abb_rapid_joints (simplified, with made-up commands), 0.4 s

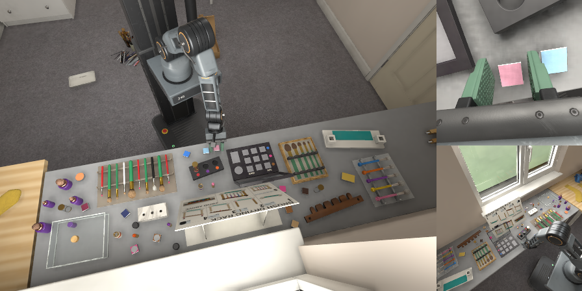R joints -3 43 125 -136 18 -17, 481 -20 808, 42 -20 -89, -43 -90 0, 43. Torso joints 530. Base. Camera 880 -259 1804, -37 23 -90, 52 86 1
MoveAbsJ [-2.8,43.3,125.3,-135.9,18.3,-17.3], v10, fine, tool0;
g_MoveTo 43.4;
Set_torso [530.2];
Set_base [0.0,0.0,0.0];

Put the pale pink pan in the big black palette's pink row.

MoveAbsJ [-2.7,43.8,125.0,-136.7,18.5,-16.7], v10, fine, tool0;
g_MoveTo 40.4;
